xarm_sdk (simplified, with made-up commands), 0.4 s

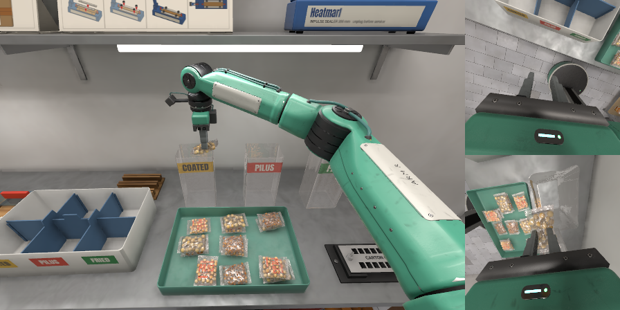R 693 -1 1111, -1 -1 -100, 100 -9 -1, 20. L 329 471 1125, 15 0 -99, 2 -100 0, 36. Base. Head -9 34. Camera 142 -11 1438, 81 -12 -57, -15 -99 0
right.set_servo_cartesian([692.6, -0.5, 1111.5, -179.6, 0.4, 85.1])
right.set_gripper_position(156)
left.set_servo_cartesian([329.3, 471.3, 1125.4, 179.9, -8.4, 1.0])
left.set_gripper_position(275)
base.move(0.0, 0.0, 0.0)
head.move(-8.6, 34.4)

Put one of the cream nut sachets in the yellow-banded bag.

right.set_servo_cartesian([735.0, 38.3, 1107.5, -179.8, 0.2, 86.3])
right.set_gripper_position(155)
left.set_servo_cartesian([329.1, 471.5, 1125.0, 179.9, -8.4, 1.0])
base.move(0.1, 0.0, 0.0)
